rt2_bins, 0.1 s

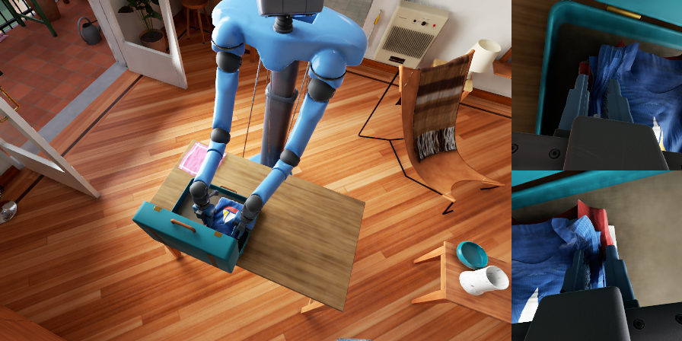R 651 -77 61, 24 22 -94, 0 -97 -23, 20. L 649 76 68, 41 -20 -89, 0 -98 22, 20. Base. Camera 1012 271 1310, -50 -17 -85, -39 92 4

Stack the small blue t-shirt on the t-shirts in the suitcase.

0 128 124 128 127 129 128 201 128 131 128 131 128 128 201 128 128 128
